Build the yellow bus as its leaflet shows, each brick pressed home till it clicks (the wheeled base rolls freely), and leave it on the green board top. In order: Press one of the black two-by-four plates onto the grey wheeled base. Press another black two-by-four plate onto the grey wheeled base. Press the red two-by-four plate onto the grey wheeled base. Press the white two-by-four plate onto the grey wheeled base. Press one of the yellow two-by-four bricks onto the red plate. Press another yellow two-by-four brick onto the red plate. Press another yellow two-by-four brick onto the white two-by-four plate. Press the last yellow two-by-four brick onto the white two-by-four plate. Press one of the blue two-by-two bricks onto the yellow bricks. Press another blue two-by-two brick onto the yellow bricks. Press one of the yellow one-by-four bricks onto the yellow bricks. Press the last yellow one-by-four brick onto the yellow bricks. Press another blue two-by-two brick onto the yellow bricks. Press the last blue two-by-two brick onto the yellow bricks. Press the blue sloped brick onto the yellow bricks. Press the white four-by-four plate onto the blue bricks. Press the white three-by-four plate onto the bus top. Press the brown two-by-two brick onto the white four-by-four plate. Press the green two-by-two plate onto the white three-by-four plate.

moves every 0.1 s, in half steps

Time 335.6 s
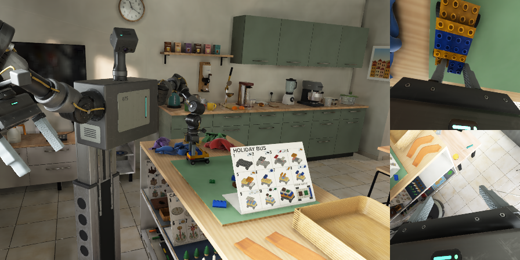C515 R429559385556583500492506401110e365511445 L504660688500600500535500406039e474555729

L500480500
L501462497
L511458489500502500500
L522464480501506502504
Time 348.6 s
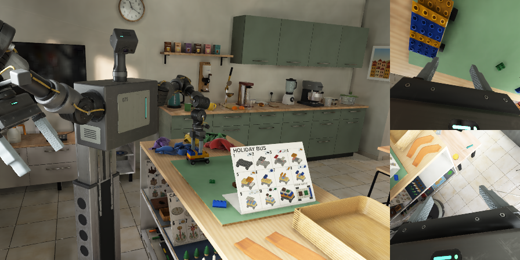C515 R429559385556583500492506401110e365512446 L511650674500600492552493415075e486557726

L548498393489474505500
L549498390489474505500
L547500391489474505500
L545500392489474505500
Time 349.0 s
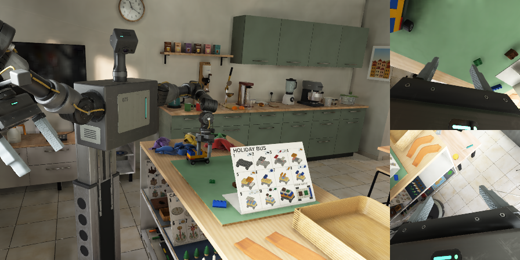C515 R429559385556583500492506401110e365512446 L522650649499599484569489429075e507564715

L540500389489474505500
L537498388488474507500e579518431
L530498387488474507500
L525498385490474507500
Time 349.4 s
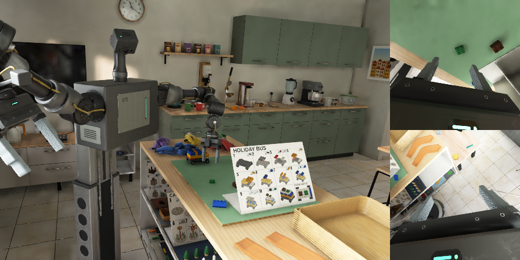C515 R429559385556583500492506401110e365512446 L530650626498597475582488444075e524568701

L518500384490474507500
L517500382488474507500
L516498384489476509500
L513500383489476509500
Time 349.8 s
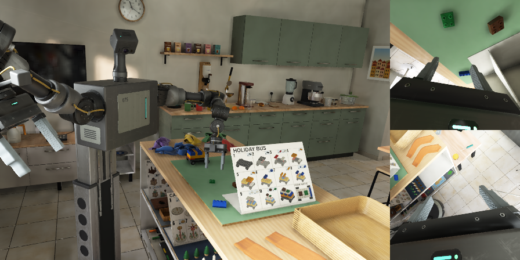C515 R429559385556583500492506401110e365512446 L534650602497595468591489460075e536573684

L513510388489476509500e539520418
L513522394489476509500
L515536398489474511500
L513550408489476511500
